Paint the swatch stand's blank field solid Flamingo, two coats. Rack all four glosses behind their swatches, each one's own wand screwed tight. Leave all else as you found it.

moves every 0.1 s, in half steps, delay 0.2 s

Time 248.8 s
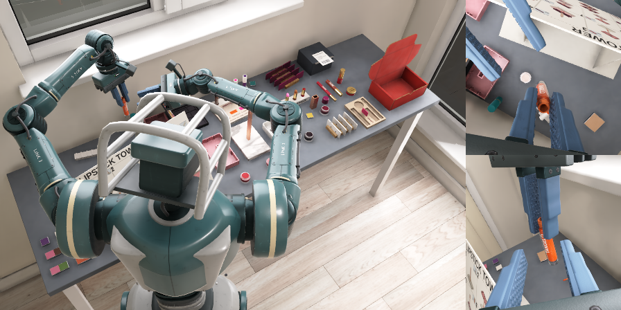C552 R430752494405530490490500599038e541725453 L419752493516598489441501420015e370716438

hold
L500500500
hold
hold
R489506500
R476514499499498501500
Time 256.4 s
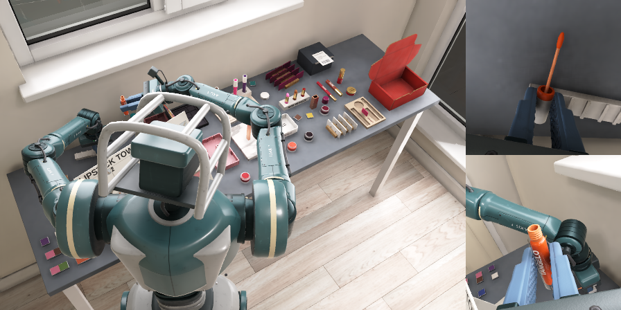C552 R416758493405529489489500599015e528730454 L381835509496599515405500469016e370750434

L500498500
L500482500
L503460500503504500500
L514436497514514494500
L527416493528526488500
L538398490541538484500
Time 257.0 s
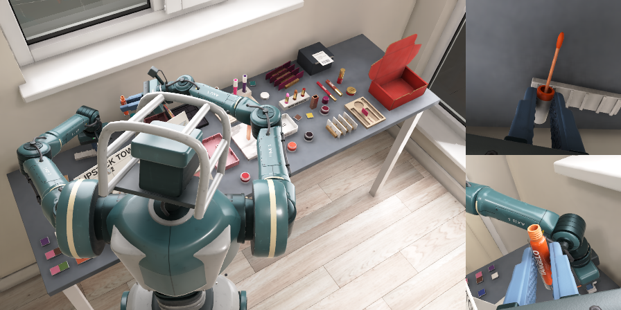C552 R416758493405529489489500599015e528731454 L383825509499598522403505476016e365746431

L542388488546544484500
L544382489549548484500
L542382488548548482500
L539376488549550481500e458468431
L537374488552548481500
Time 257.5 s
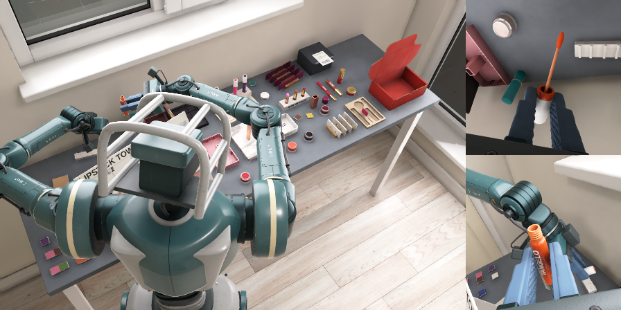C552 R416758493405529489489500599015e528731454 L393798506525581553403518518016e346737411

L537372488552546478500
L537370485552544478500
L535368484552540475500
L537366482552538472500
L542362480552534467500
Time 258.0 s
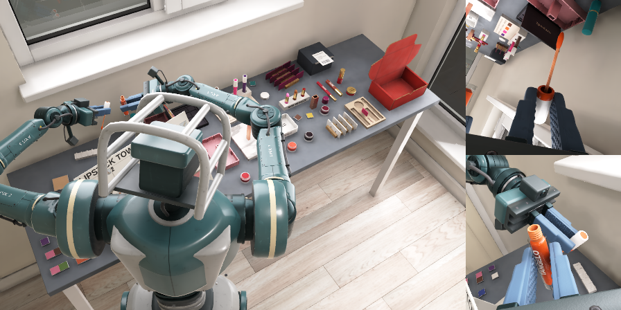C552 R416758493405529489489500599015e528731454 L403759501565539565426514566016e340733396

L544366478552526464500
L541378478545518463500
L536396480536514466500e509542506
L527438484527508476500
L518478490515504484500
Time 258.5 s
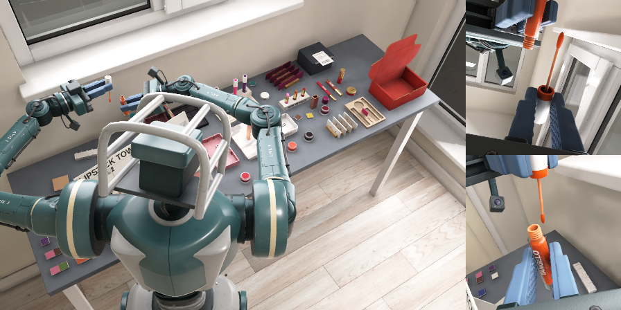C552 R416758493405529489489500599015e528731454 L413730496581495558442503581016e340740394

L508498497507502493500
hold
hold
hold
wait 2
L500502500
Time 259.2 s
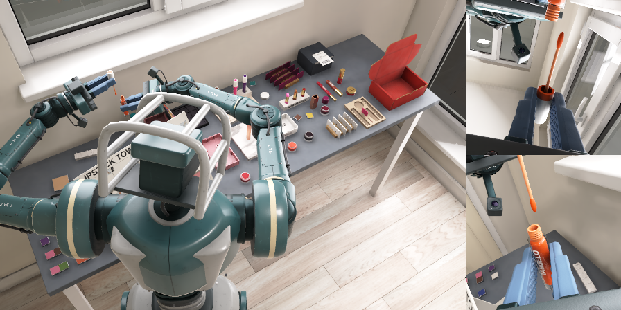C552 R416758493405529489489500599015e528731454 L415727494582485556444501583016e341744395

hold
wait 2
L510498498
L518496498
L521494498
L518496498
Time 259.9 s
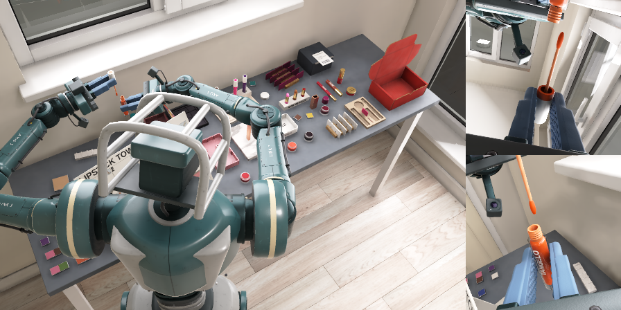C552 R416758493405529489489500599015e528731454 L417727494582485556444501583016e342744395

L513504498
L506512500
L500516500
L500520500
L500530500
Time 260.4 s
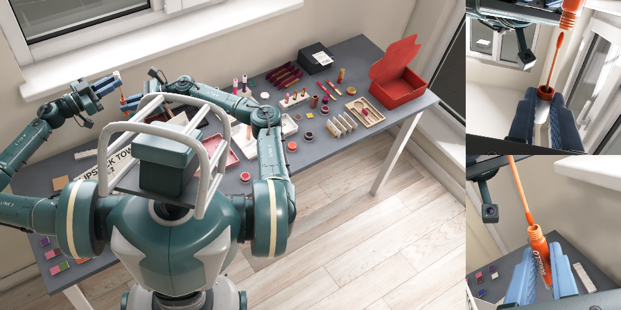C552 R416758493405529489489500599015e528731454 L420729494582485556444501583016e342746396

L500542500
L500546500
L501544499
L501526499
hold
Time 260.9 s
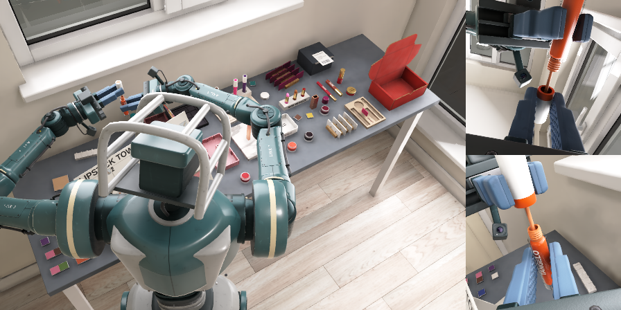C552 R416758493405529489489500599015e528731454 L420738494581485556444501583016e344751395

L500500500
L500500500
L500502500
L500508500501500501500
L500514500
L500514500
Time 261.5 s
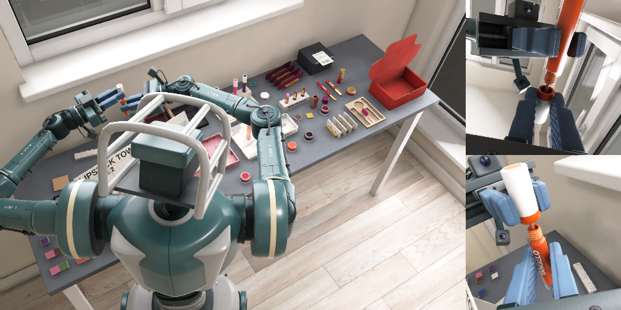C552 R416758493405529489489500599015e528731454 L420740494582485556444500583016e344752395

L499510499
L499504499
L501502499
hold
L503502500
L501502501
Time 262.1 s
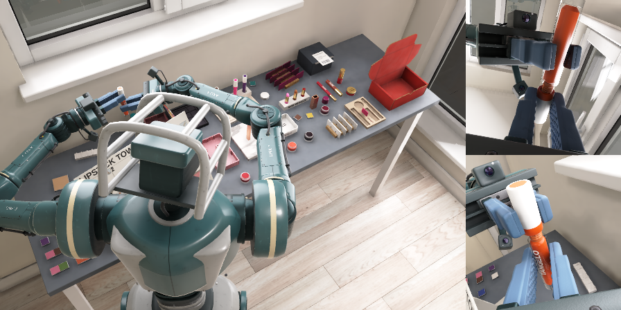C552 R416758493405529489489500599015e528731454 L420743494581485556443500582016e344753394

L500502503
L497502503
L496500501
L497500497
L499502496
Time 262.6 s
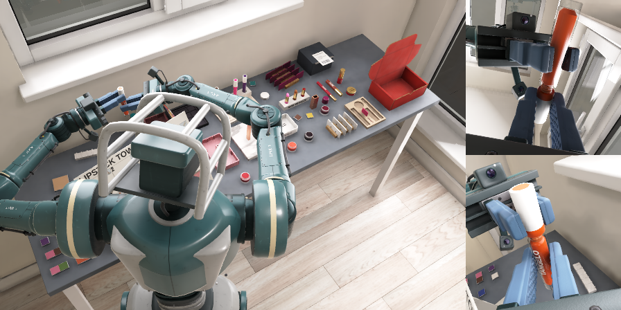C552 R416758493405529489489500599015e528731454 L420743494582485556444500583016e344754395

L500504497
L501506501
L501508501
L500506500
L500504500
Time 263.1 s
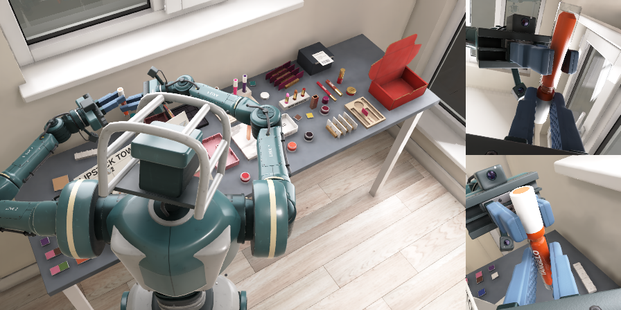C552 R416758493405529489489500599015e528731454 L420744494582485556444500583016e345754394

hold
hold
L500502500500500500515
hold
hold
hold
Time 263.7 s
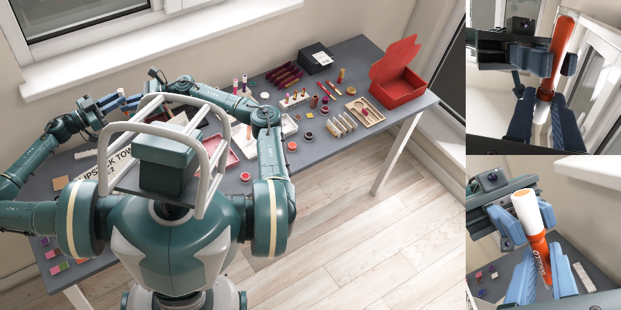C552 R416758493405529489489500599015e528730454 L420745494582485556444500583027e345755394

L501500499499500501500
L500498497492502514500
L497496497483502526500
L494494497478500534500
L497494497474500539500
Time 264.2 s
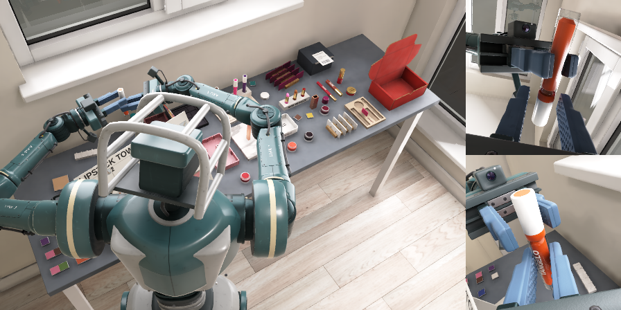C552 R416758493405529489489500599015e528731454 L420744494583496556444500583031e342748395

L497494497471500541500
L496494499470500543500
L494494500468500547500
L496494501467500551500
L500496503467500551500
